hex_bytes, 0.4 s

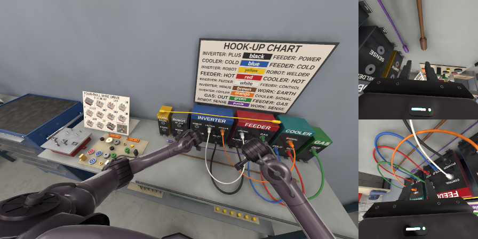R 376 506 314, 56 74 36, -53 -1 85, 36. L -31 621 470, -53 76 38, -46 12 -88, 36. Base. Camera 1607, 0 66 75, 100 0 0

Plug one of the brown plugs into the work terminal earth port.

8007F4800800800800AC194B81492C6CC7D479BAD3800800800
